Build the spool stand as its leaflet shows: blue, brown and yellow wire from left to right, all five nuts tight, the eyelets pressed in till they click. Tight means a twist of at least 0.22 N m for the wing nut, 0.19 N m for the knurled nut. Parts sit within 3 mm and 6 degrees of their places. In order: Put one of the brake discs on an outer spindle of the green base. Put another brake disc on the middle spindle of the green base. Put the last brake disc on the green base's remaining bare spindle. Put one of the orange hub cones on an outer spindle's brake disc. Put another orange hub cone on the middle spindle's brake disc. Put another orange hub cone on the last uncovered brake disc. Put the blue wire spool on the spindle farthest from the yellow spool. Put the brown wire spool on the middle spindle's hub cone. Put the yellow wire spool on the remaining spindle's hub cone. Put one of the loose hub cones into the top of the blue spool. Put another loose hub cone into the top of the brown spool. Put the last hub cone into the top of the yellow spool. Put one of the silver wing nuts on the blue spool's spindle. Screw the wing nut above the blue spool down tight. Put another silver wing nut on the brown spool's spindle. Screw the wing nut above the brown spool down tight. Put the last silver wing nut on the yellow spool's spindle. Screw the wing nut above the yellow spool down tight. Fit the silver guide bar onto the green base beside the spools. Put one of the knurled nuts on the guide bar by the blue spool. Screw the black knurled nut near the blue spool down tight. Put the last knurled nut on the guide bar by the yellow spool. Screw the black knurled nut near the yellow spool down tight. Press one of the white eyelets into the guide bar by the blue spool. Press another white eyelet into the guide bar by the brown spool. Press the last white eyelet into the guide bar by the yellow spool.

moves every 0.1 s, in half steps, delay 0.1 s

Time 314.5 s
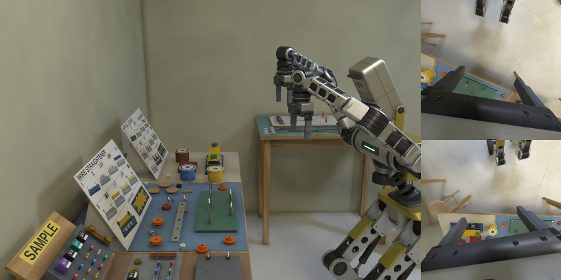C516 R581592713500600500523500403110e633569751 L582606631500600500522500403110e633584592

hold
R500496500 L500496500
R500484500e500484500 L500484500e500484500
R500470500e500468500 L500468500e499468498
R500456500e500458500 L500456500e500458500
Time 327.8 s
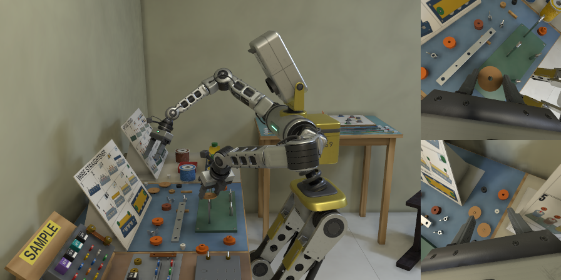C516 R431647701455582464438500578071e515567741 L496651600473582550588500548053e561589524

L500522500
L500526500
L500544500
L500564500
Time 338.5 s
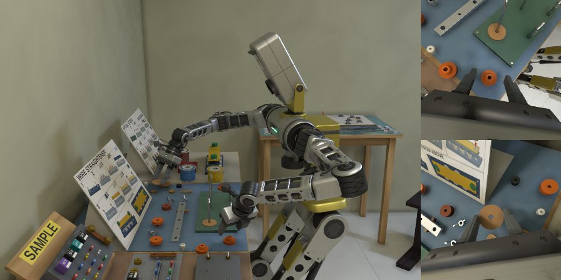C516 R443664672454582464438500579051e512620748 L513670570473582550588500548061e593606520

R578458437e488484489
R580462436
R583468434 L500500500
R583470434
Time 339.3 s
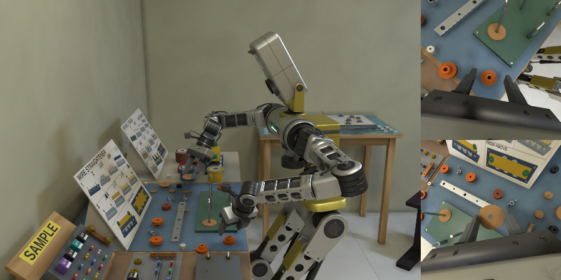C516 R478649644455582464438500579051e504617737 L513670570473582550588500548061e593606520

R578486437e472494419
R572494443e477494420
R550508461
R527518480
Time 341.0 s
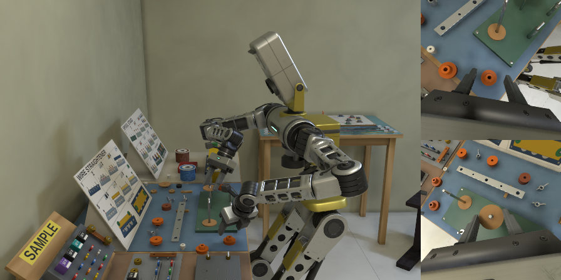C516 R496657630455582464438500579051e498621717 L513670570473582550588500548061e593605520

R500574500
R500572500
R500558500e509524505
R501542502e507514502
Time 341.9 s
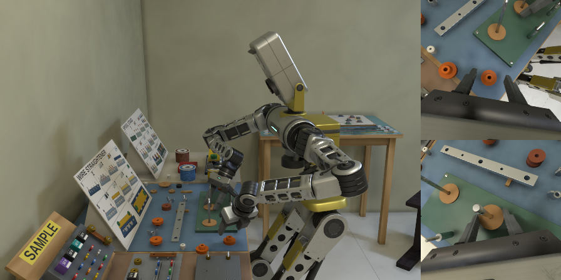C516 R497676630455582464438500579051e502631719 L513670570473582550588500548061e593605520

hold
hold
hold
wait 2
R500472500
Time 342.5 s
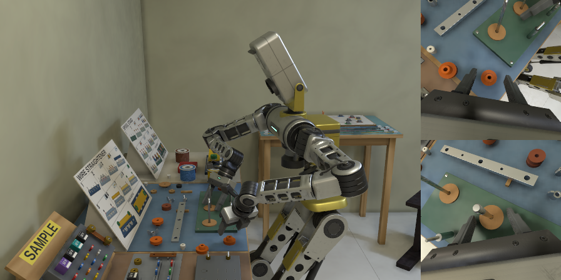C516 R497676630455582464438500579068e502631719 L513670570473582550588500548061e593605520

R500442500
R500416500500502500500
R495402504500506500500
R483400520500518500500e484446490
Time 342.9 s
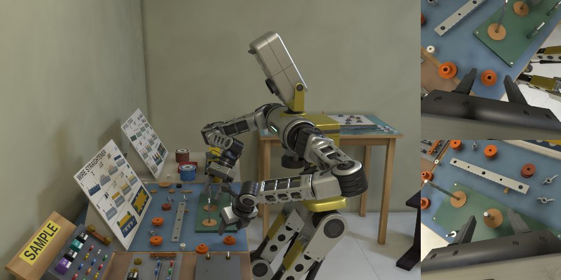C516 R496663630454582465439500579068e500627718 L513670570473582550588500548061e593605520

R468412540500532500500e487446503
R451434559500538500500
R438454575502538499500
R430472587502538499500
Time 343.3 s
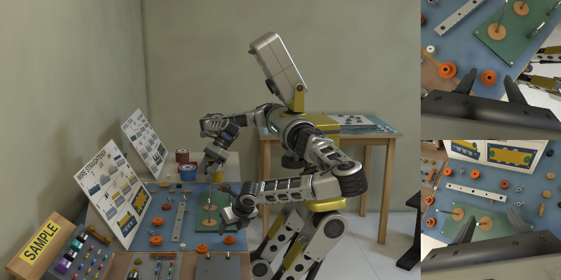C516 R488646640448582476459500591068e498616720 L513670570473582550588500548061e593605520

R428484589500538500503
R429496590500538500500
R429504590501540502500
R431512589501540502500
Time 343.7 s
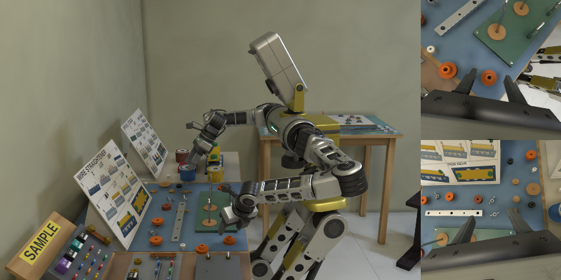C516 R473643659444582492486500599071e501614733 L513670570473582550588500548061e593605520

R431518586500538500500
R433526585500538500500
R436534585501538502500
R439542583501538502500
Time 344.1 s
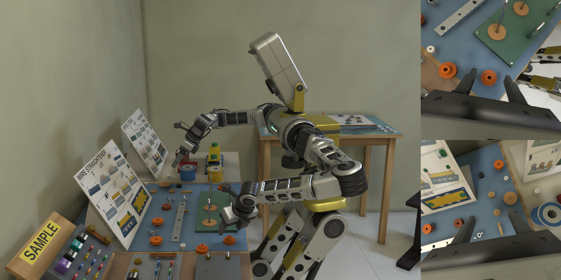C516 R458648678444582509515500599071e506615741 L513670570473582550588500548061e593605520

R443552579500538500500
R450568568500538500500e508516506
R460578555501536502500
R477570532501528502500
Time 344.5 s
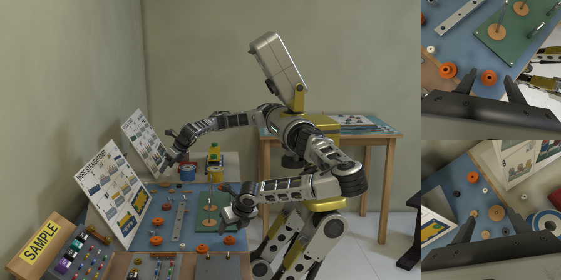C516 R446660694448582525543500590071e509618744 L513670570472582550588500548061e593605520

R493556514500518500500
R500532503
hold
hold
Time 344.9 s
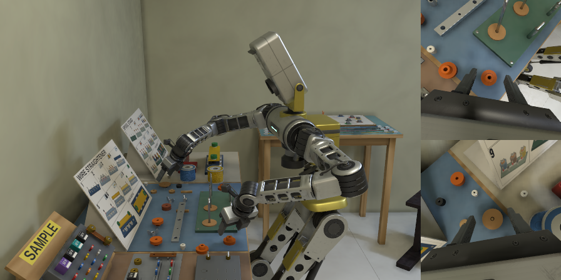C516 R444670697451582530553500585071e509623742 L513670570473582550588500548061e593605520

hold
hold
R499518498
R499534498
R499538498
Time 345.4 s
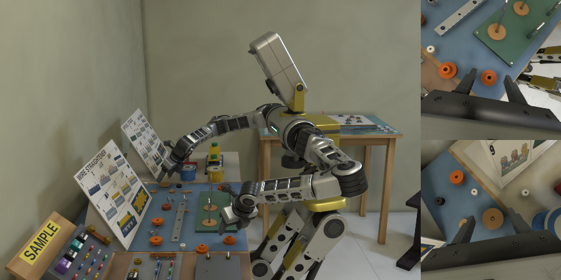C516 R444673697451582530553500585071e509624742 L513670570473582550588500548061e593605520

R499530498
R500518500
R500506500
hold
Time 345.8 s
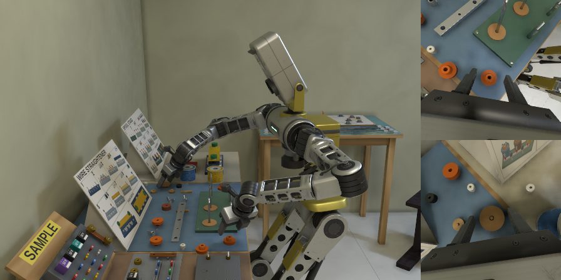C516 R444678697451582530553500585071e509626741 L513670570473582550588500548061e593605520

R500500500500500500474
hold
hold
hold
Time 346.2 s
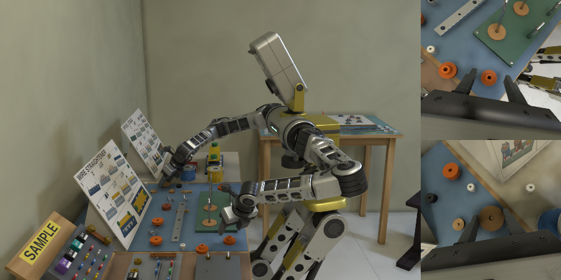C516 R444678697451582530553500585053e509626741 L513670570473582550588500548061e593605520

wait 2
R506474498498500501490
R512448493
R532434479
R553434464
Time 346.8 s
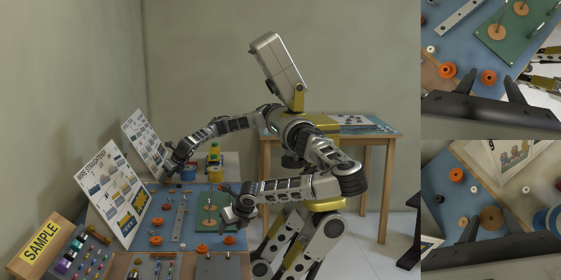C516 R446671696451582530552501585053e509624742 L513670570473582550588500548061e593605520

R567438455e484472487
R575448450e476452481
R579456447e473444473
R580460446e471438465
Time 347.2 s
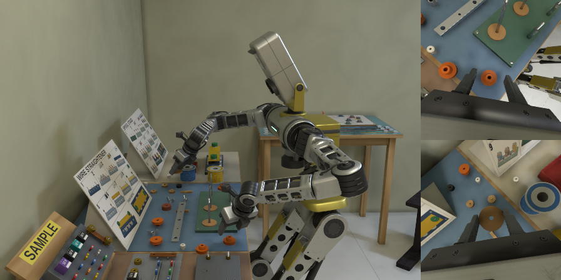C516 R461658686450582530552501585053e506618740 L513670570473582550588500548061e593605520

R584464445e470436452
R586466444e471434446
R586470444e473430434 Le500500500
R584476445e478430424
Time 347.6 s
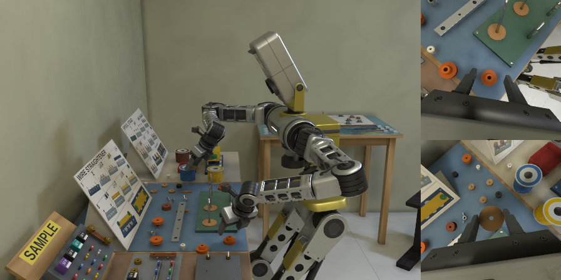C516 R479650674450582530552501585053e500604731 L513670570473582550588500548061e593605520

R580482446e484428422
R572492453e495430416
R551506468e500446438
R527518483e502468462
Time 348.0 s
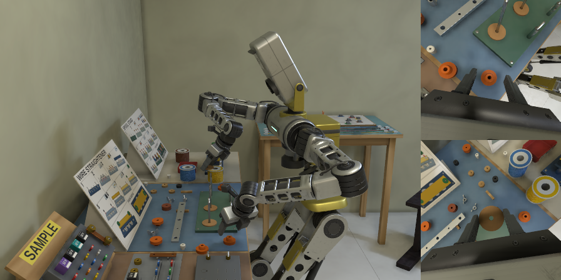C516 R495647663450581530552501585053e497589715 L513670570473582550588500548061e593605520

Re503484482
R502506499
hold
hold
R500506500
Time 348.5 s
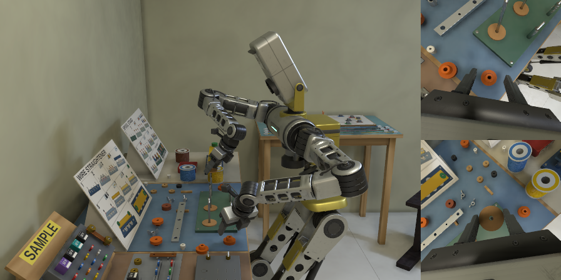C516 R497650662451582530553500585053e497585710 L513670570473582550588500548061e593605520

R500512500e502492493
R500516500e504488486
R500516500e502492490
R500522500e499502493
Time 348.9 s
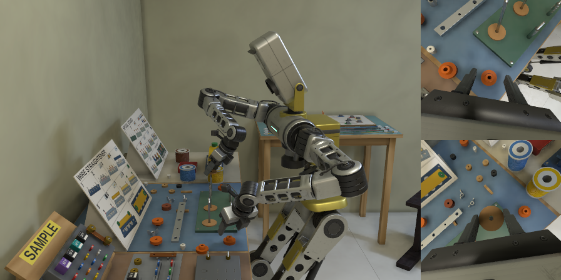C516 R497652662451582530553500585053e497584709 L513670570473582550588500548061e593605520

R500532500
R502550499
R500564500
R500572500
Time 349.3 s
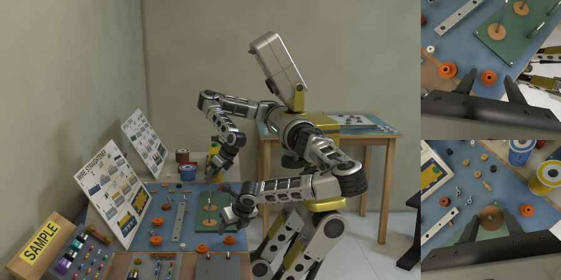C516 R497659662451582530553500585053e496587706 L513670570473582550588500548061e593605520

R502570499
R500558500
R500542500e497540497
R500522500e498524501
